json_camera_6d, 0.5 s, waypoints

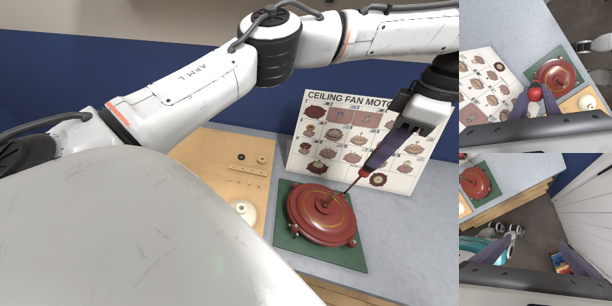R 401 238 -94, 0 70 72, 65 54 -53, 128. L 357 13 412, 1 70 71, -70 51 -50, 31. Base. Head 49 46. Camera 528, 0 -70 -72
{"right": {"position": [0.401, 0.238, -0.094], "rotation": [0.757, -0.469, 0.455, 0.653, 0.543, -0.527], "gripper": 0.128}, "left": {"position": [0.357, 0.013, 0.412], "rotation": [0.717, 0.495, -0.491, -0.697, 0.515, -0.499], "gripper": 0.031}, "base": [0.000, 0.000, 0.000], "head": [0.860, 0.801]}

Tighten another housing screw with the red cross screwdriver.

{"right": {"position": [0.401, 0.238, -0.094], "rotation": [0.757, -0.469, 0.455, 0.653, 0.544, -0.527], "gripper": 0.128}, "left": {"position": [0.357, 0.013, 0.412], "rotation": [-0.207, 0.703, -0.680, -0.978, -0.147, 0.146], "gripper": 0.000}, "base": [0.000, 0.000, 0.000], "head": [0.858, 0.801]}
